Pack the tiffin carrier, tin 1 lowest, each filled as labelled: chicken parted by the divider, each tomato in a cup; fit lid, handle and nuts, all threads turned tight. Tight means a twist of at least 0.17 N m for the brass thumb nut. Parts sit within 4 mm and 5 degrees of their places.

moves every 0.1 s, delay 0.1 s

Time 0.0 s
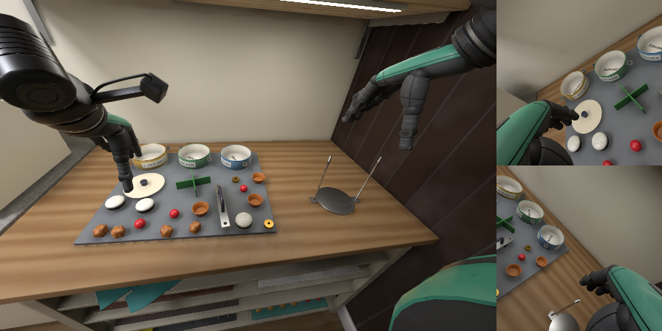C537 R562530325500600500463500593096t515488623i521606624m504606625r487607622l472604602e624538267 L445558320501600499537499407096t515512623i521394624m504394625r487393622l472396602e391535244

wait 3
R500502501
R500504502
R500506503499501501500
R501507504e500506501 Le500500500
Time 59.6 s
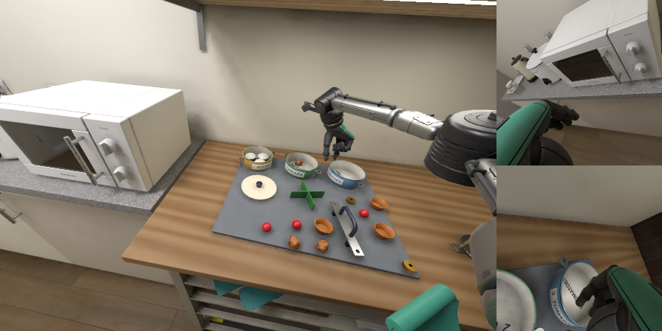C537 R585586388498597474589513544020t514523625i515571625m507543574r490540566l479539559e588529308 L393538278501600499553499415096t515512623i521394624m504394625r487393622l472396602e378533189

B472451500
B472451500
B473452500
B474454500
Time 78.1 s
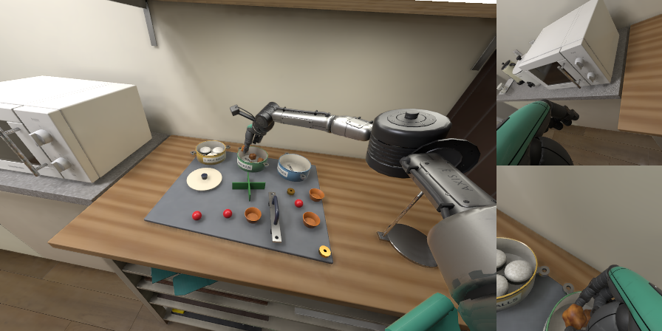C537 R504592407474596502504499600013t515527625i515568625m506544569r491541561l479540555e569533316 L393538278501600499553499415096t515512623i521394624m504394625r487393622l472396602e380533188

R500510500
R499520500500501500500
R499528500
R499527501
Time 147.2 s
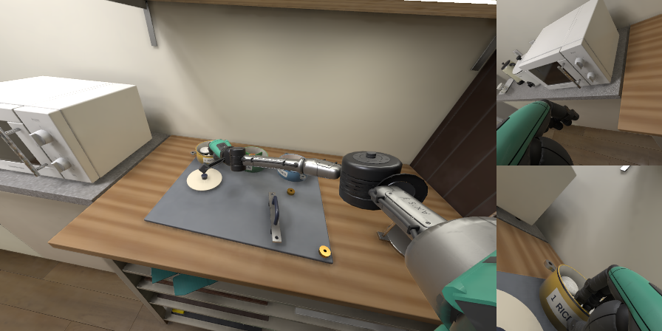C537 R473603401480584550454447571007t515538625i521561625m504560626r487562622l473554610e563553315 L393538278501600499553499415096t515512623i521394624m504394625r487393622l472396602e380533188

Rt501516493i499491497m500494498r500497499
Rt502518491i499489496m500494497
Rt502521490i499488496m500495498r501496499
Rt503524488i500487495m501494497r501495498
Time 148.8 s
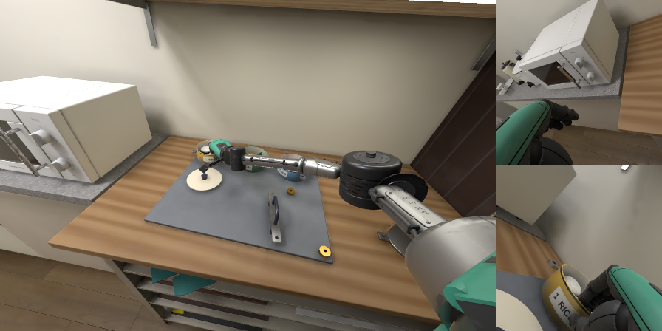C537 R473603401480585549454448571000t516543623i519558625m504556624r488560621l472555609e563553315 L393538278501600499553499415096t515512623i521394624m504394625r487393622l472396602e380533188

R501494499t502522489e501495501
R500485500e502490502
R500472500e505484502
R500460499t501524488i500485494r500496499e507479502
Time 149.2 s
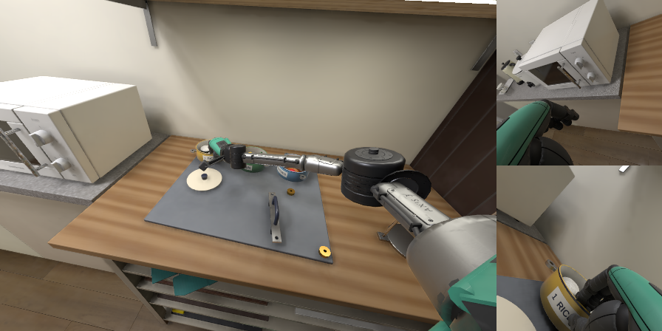C537 R473599401480585549454448571000t516543623i521558625m504556624r488560621l473556609e563551315 L393538278501600499553499415096t515512623i521394624m504394625r487393622l472396602e380532188

R501451499t502528485i499483493m500492496e508475502
R501448499t503531482i499481491m500491495r500495498e507474501
R501450499t503533481i499480491r500494498e505475501
R500449500t503533481i500478491m501490495l500499500e504474500
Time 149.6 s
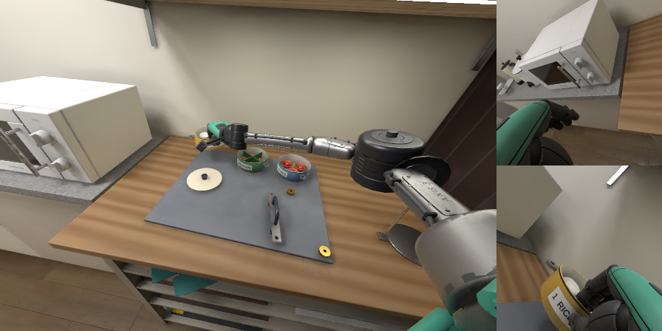C537 R473579401480585549454447571000t516543623i520558625m504556624r487560621l472556609e567540316 L392538278501600499553499415096t515512623i521394624m504394625r487393622l472396602e380533188

R500450500i500479491e503475499
R500449499e501476499
R500448499e501478498
R500449499i503478490m500490495r501495498e499479498
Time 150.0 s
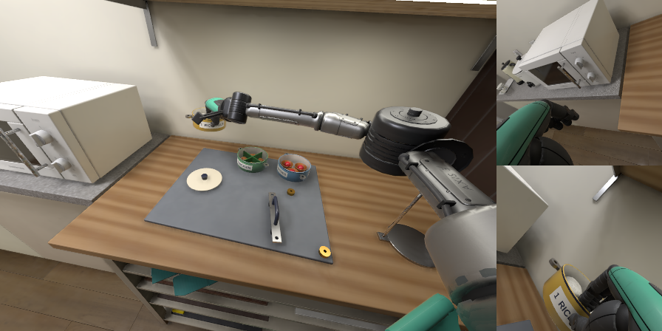C537 R473559401480585549454448571000t515543623i516558624m504555624r487559621l472554609e567530316 L392538278501600499553499415096t515512623i521394624m504394625r487393622l472396602e380533188

R500455499e498481498
R500463499e498485498
R500476500i498480491e499490498
R501488500502501501500
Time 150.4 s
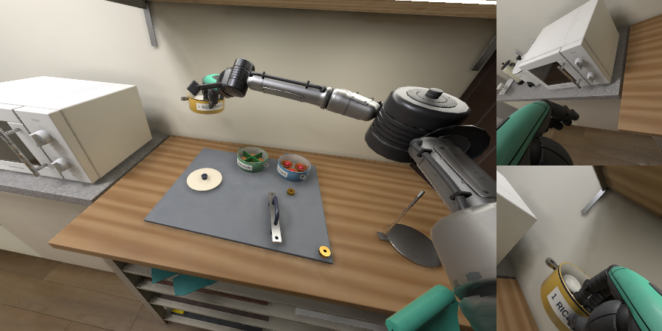C537 R473546401480585549453448571000t517543623i523557625m504555624r488559621l472555609e567525315 L393538278501600499553499415096t515512623i521394624m504394625r487393622l472396602e380533188

hold
hold
R500498500
B500500499
B501502492
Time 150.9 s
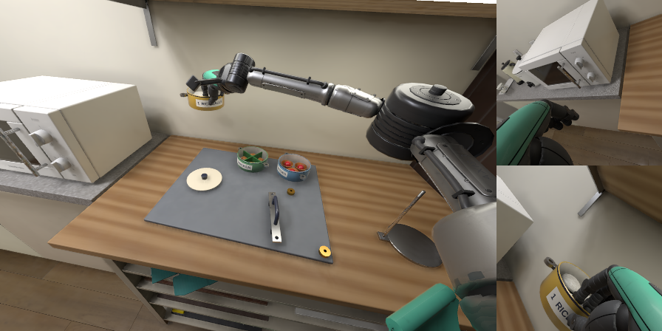C537 R473544401479584550454447571000t517542623i525557625m504555624r488560621l472555609e567523315 L393538278501600499553499415096t515512623i521394624m504394625r487393622l472396602e380532188

B502507479
B503512463
B505516449
B507519437
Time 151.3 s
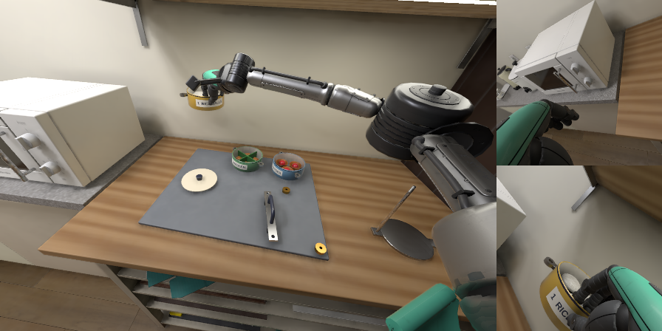C537 R473544401479584550455447571000t517542623i525557625m504555624r488560621l472555609e566523315 L392538278501600499553499415096t515512623i521394624m504394625r487393622l472396602e379533188

B508522428
B508524423
B508525421
Rt500534481 B508524422
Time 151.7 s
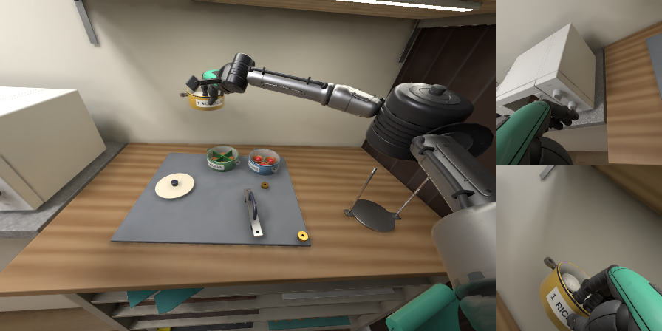C537 R473544401479584550454447571000t517542623i525557625m504555624r488560621l472555609e567523315 L393538278501600499553499415096t515512623i521394624m504394625r487393622l472396602e380533188

B508522427
B507520436
B506517447
B504512460
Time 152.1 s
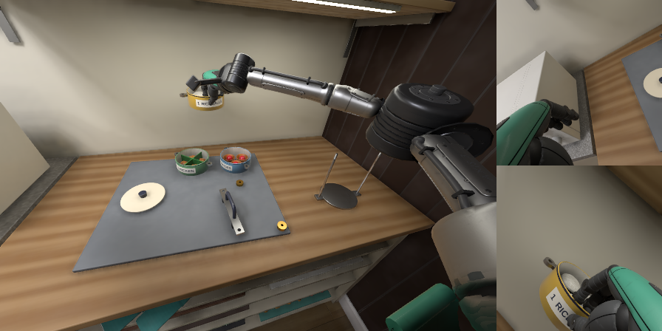C537 R473544401479584550454447571000t517542623i525556625m504555624r488560621l472555609e567523315 L393538278501600499553499415096t515512623i521394624m504394625r488393622l472396602e380533188

B502507476
hold
hold
Ri495480490
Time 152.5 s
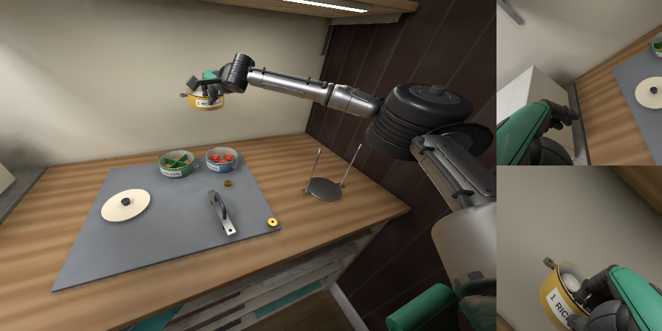C537 R473544401479584550454447571000t517542623i525556625m504555624r488560621l472555609e567523315 L393538278501600499553499415096t515512623i521394624m504394625r487393622l472396602e380532188

hold
hold
R510500495
R522500491500501500500
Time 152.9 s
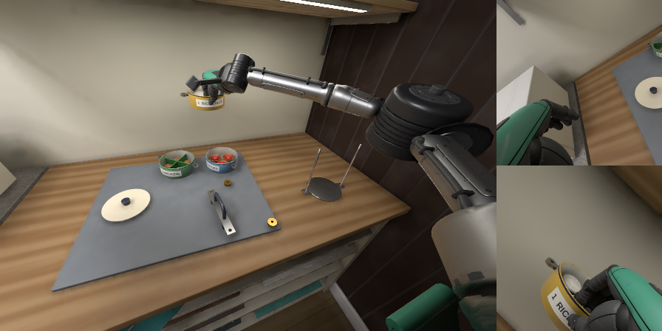C537 R473544401479584550454447571000t516542623i522557625m504555624r488559621l472555609e567523315 L393538278501600499553499415096t515512623i521394624m504394625r487393622l472396602e380533188

R537501486
R545501482500501500500
R551503480499502500500
R552503479
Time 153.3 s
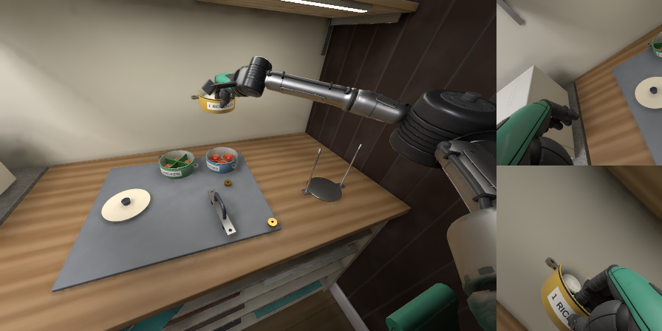C537 R488545395480584550455447572000t516543623i522557625m504555624r488559621l472555609e584526310 L393538278501600499553499415096t515512623i521394624m504394625r487393622l472396602e380533188

R553503479499502500500e547505474
R553503479e544505471
R553503479499502500500
R553504479
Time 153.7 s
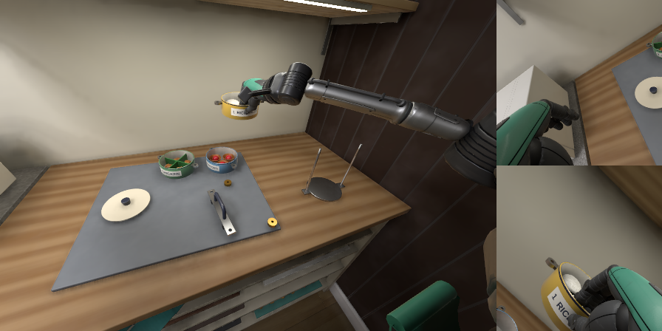C537 R506546388481585550457447573000t516543623i522557625m504555624r488559621l472555609e598527302 L393538278501600499553499415096t515512623i521394624m504394625r487393622l472396602e380533188

R553504479499502500500
R553503479499502499500
R553503479499502499500
R553503479499501500500
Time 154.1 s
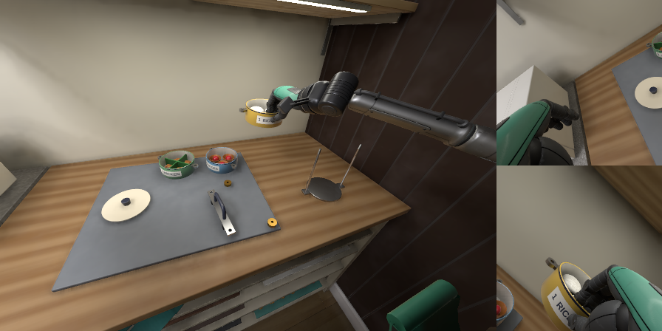C537 R530548379484586549459449575000t516543623i522557625m504555624r488559621l472555609e616534284 L392538278501600499553499415096t515512623i521394624m504394625r487393622l472396602e380533188

R553504479499501500500t501533481i498479489m501489494r501494498
R553504479499502500500
R552503479e514517454
R552503480499502500500e511518456
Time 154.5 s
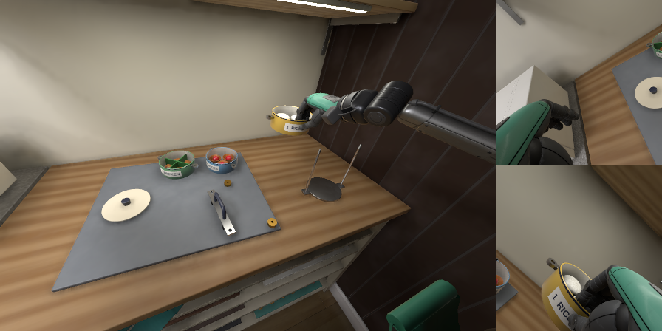C537 R548550372485586548460450577000t516543623i519557624m503555624r488559621l472554609e623538270 L392538278501600499553499415096t515512623i521394624m504394625r487393622l472396602e380533188

R552503480e508517457
R553503480499501499500e505515458
R551504480499501499500e502515461
R548503481499502500500t501532482i501479490
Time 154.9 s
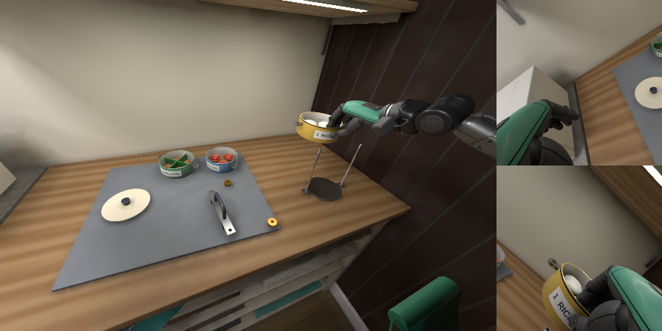C537 R570552363487587547462451579000t515543623i519557624m503555624r488559621l472554609e627545252 L393538278501600499553499415096t515512623i521394624m504394625r487393622l472396602e380532188

R538502485
R527501489
R514500495
R505499498
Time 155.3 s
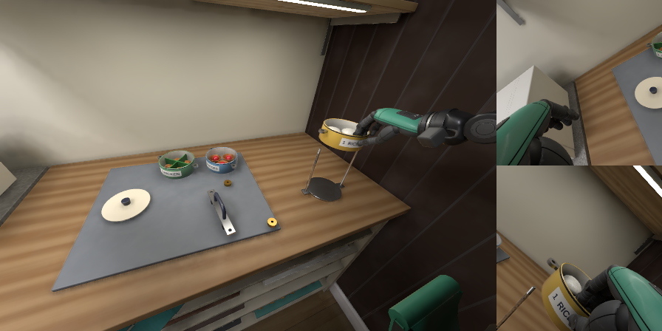C537 R585553357487588547463452580000t515543623i520557625m503555624r488559621l472554609e626549241 L392538278501600499553499415096t515512623i521394624m504394625r487393622l472396602e380533188

hold
hold
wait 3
R500500499
hold
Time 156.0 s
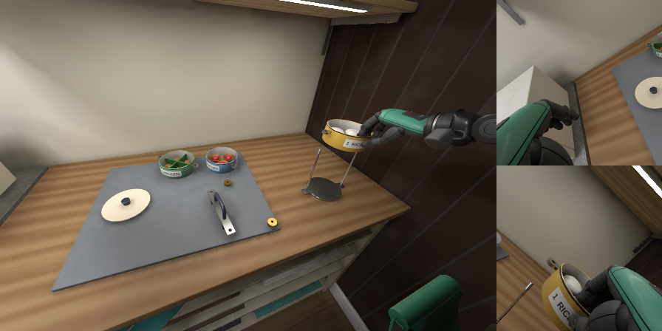C537 R587553357487588546463453580000t515543623i520557625m503555624r488559621l472554609e626549240 L393538278501600499553499415096t515512623i521394624m504394625r487393622l472396602e380533188

hold
hold
R500504499501499499500
R500511498501498498500
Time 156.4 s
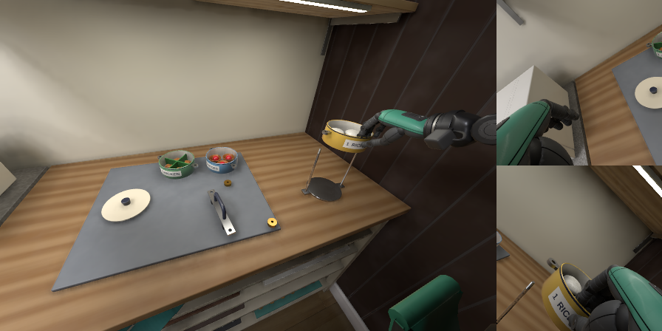C537 R587554357488588546463453580000t515543623i520557625m503555624r488559621l472554609e626549240 L393538278501600499553499415096t515512623i521394624m504394625r487393622l472396602e380533188

R500517498
R500519499501499500500t501531483r500495498
R500520499e498505495
R500519499e498506496
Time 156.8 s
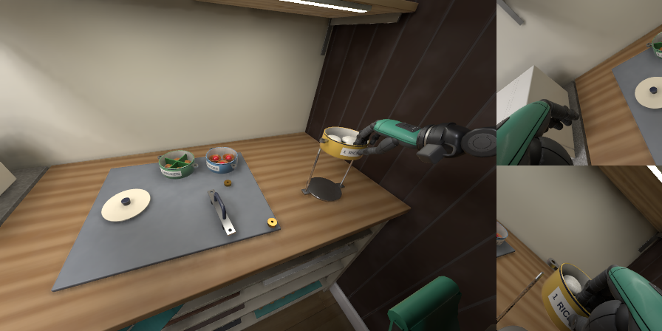C537 R587561356488588546460453579000t515543623i520557625m503555624r488559621l472554609e626550238 L393538278501600499553499415096t515512623i521394624m504394625r487393622l472396602e380533188

R500515500
R500511500
R500507500
R500506499
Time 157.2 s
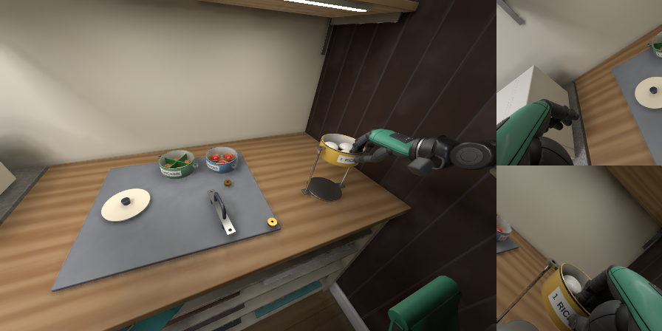C537 R587567356488588547460453579000t515543623i520557625m503555624r488559621l472554609e626551236 L393538278501600499553499415096t515512623i521394624m504394625r487393622l472396602e380533188

R500507499
R500506499
R500503500
hold
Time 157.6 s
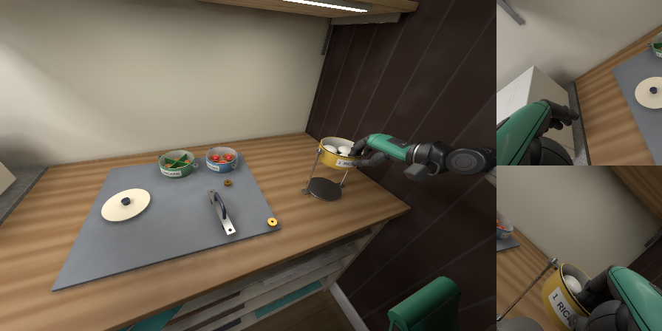C537 R587570356488588546460453579000t515543623i520557625m503555624r488559621l472554609e626551236 L393538278501600499553499415096t515512623i521394624m504394625r487393622l472396602e380532188

Rl499500500
R500499499
hold
R500504499t500531483l501501500
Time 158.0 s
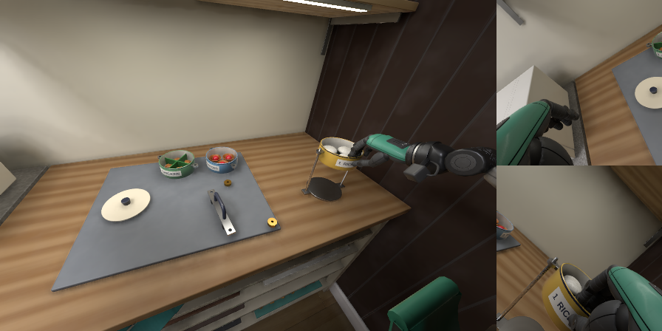C537 R587570356488588546460453579000t515543623i520557625m503555624r488559621l471554609e626551236 L393538278501600499553499415096t515512623i521394624m504394625r487393622l472396602e380532188

R500512500
R500520500
R500524500e499503498
R499527499e499503497
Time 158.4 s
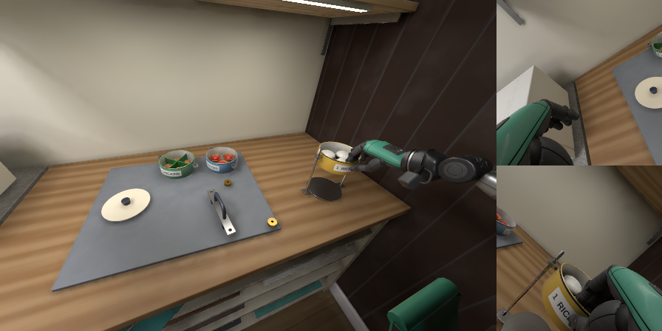C537 R587576356488588547460453579000t515543623i520557625m503555624r488559621l472554609e626551235 L393538278501600499553499415096t515512623i521394624m504394625r487393622l472396602e380532188

R499527499501500500500e499503498
R500526499l499500500e499502500
R500527499e499504501
R500526500l500501500
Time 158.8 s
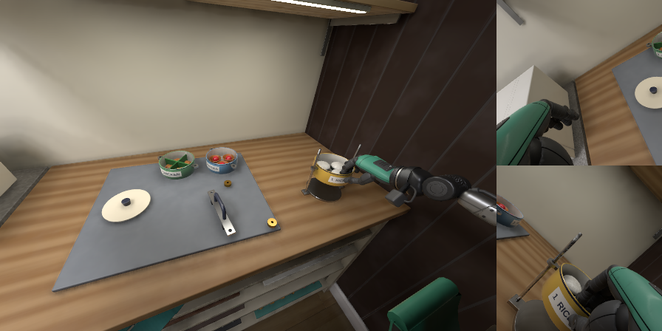C537 R587588356488588547460453579000t515543623i520557625m503555624r488559621l472554609e625552235 L392538278501600499553499415096t515512623i521394624m504394625r487393622l472396602e380533188

R499526500
R500526500
R500525499
R500522499e500502504
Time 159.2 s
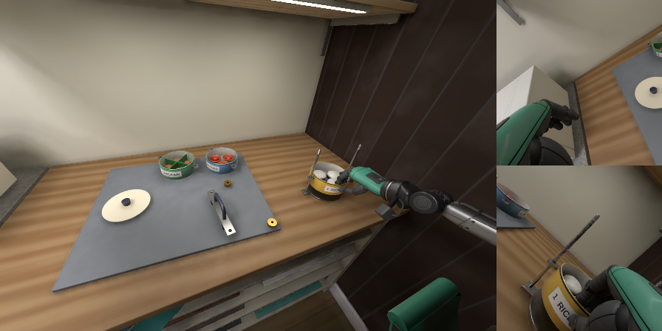C537 R587599357489588547460453579000t515543623i520557625m503555624r488559621l472555609e625553236 L392538278501600499553499415096t515512623i521394624m504394625r487393622l472396602e380533188

R500515500e499505503
R499508500e500502501
Re500499502
hold
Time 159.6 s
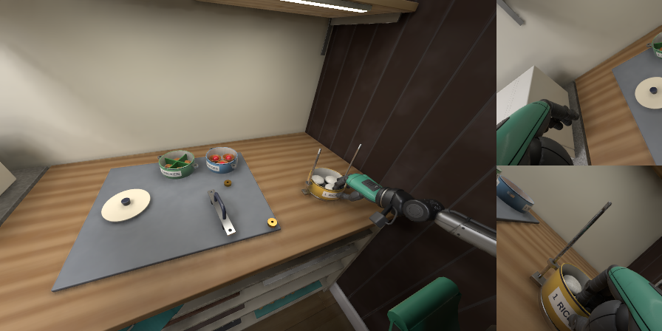C537 R587604356489588547460453578000t515543623i520557625m503555624r488559621l472555609e625553237 L393538278501600499553499415096t515512623i521394624m504394625r487393622l472396602e380532188

hold
hold
Rt500513494i500495497m500505500r500507500l499500500
Rt499485499i499508500m500509499r501509499
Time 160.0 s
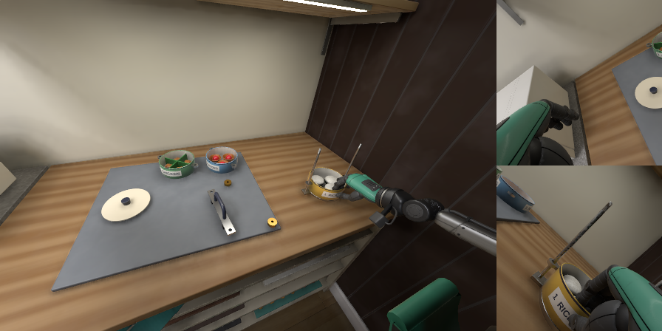C537 R587604356489588547460453579000t515543623i520557625m503555624r488559621l472555609e626553238 L393538278501600499553499415096t515512623i521394624m504394625r487393622l472396602e380532188

Rt500487498i498508499r501508498
Rt500486498i498508499m500509499r500506499
R500500500500500500500t499491501i500507500m500505501r499500501
Rt499497503i502501501m500502502r499498502
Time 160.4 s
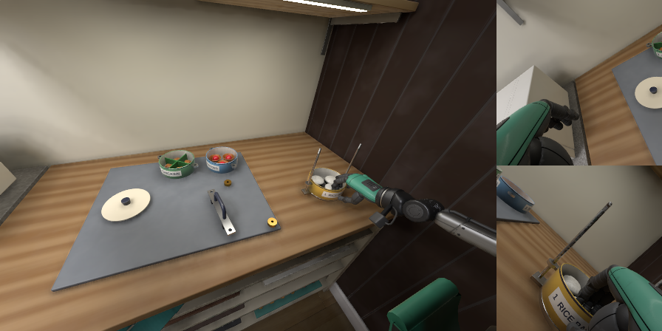C537 R587604356489588547460453578023t515529621i518567624m503567623r488569620l471555609e626553238 L393538278501600499553499415096t515512623i521394624m504394625r487393622l472396602e380533188

Rt499500503i502498502m501499502
Rm501498501
Ri501498500r500499500
Rm500498500
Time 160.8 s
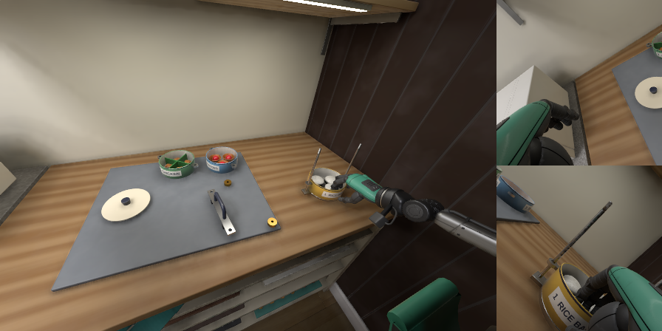C537 R587604356489588547460453578021t514529624i521565625m504566625r488566621l471555609e626553238 L393538278501600499553499415096t515512623i521394624m504394625r487393622l472396602e380533188

Rm500497500
Rm500496500
hold
R500494500m499497499
R500484500m499499498
R500467500m500501499e499500494
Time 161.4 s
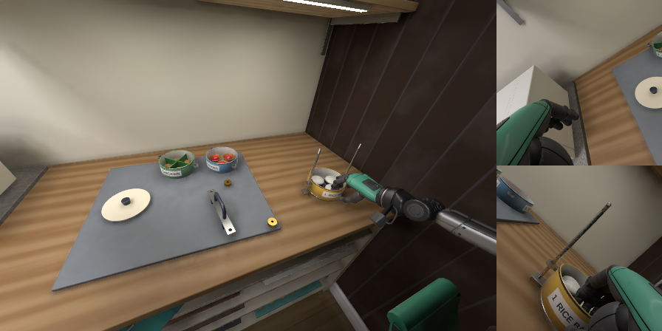C537 R587602356489588547460453578020t514529624i521565625m504562625r488566621l471555609e626553237 L393538278501600499553499415096t515512623i521394624m504394625r487393622l472396602e380532188

R500452499m500503500e499500491
R500439499m501502501e499500494
R500432500e501497498
R491433501m500501501e502494508
